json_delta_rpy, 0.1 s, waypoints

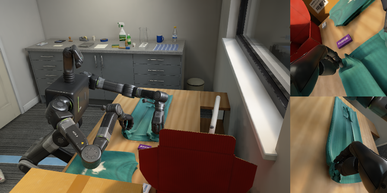R 376 -28 50, 0 0 -100, 44 90 0, 0, tips 12 40 123, 21 50 126, 3 49 126, -12 47 122, -28 49 109. L 576 -60 49, 1 0 -100, 13 99 0, 0, tips 14 -63 115, 22 -47 120, 3 -51 122, -13 -56 122, -29 -57 110. Base. Camera 661 -1213 879, -11 89 -45, 99 10 -4

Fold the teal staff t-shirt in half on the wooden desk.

{"right": {"position": {"x": 0.0, "y": -0.1, "z": -0.3}, "rotation": {"roll": -0.2, "pitch": 0.0, "yaw": -0.1}, "thumb": {"thumb_x": 8.1, "thumb_y": 35.7, "thumb_z": -19.6}, "index": {"index_x": -2.8, "index_y": -24.5, "index_z": -12.7}, "middle": {"middle_x": 2.3, "middle_y": -11.7, "middle_z": -6.7}, "ring": {"ring_x": 0.0, "ring_y": 0.6, "ring_z": -0.1}, "little": {"little_x": 0.1, "little_y": 0.6, "little_z": 0.0}}, "left": {"position": {"x": 0.5, "y": -0.2, "z": -1.0}, "rotation": {"roll": 0.2, "pitch": 0.2, "yaw": 0.2}, "grip": 0.47, "thumb": {"thumb_x": -1.4, "thumb_y": 46.5, "thumb_z": 11.6}, "index": {"index_x": 2.2, "index_y": -31.2, "index_z": 3.2}, "middle": {"middle_x": -0.3, "middle_y": -28.2, "middle_z": 2.6}, "ring": {"ring_x": 0.7, "ring_y": -21.4, "ring_z": -0.6}, "little": {"little_x": 0.6, "little_y": -21.8, "little_z": 0.0}}, "base": {"forward": 0.1, "left": 0.2, "turn_left": 0.0}}
